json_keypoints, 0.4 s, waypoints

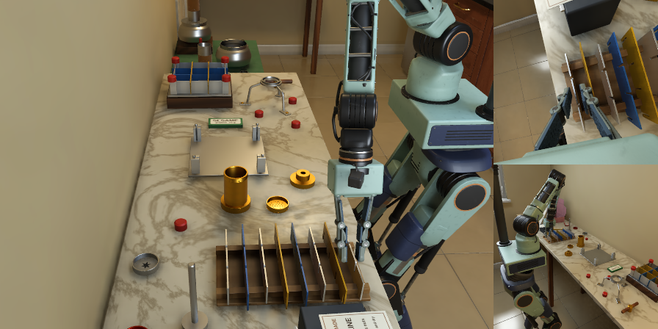R 343 450 55, 0 34 -94, 100 0 1, 22. Base. Camera 611 1157 704, -6 -85 -53, -100 7 1
{"arm": {"points": [341.9, 409.3, 168.0, 321.6, 450.0, 55.0, 363.4, 450.0, 55.3]}, "base": [0.0, 0.0, 0.000]}

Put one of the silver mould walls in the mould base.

{"arm": {"points": [341.8, 410.0, 167.3, 332.2, 450.1, 54.2, 352.2, 450.1, 54.2]}, "base": [-0.1, -0.2, 0.000]}
